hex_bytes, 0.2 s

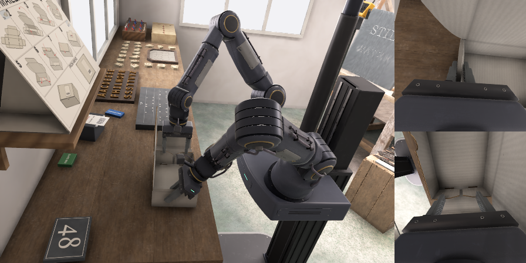R -6 657 926, 0 100 0, -99 0 -11, 75. L -11 692 706, -62 78 -5, -10 -2 99, 15. Base. Camera 1584, 6 52 85, 99 -12 0

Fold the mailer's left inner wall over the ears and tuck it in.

7FB8008018008008004FE800800800800800800EC2800800800
